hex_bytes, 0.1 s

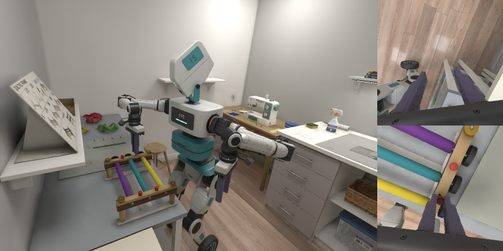R -278 557 1008, 1 100 0, -71 0 70, 15. L 177 535 641, 0 100 0, -53 0 -85, 60. Base. Camera 709, 2 35 94, 100 -7 0

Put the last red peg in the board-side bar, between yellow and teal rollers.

7FD7F5830800800800F01800800800800800800872800800800
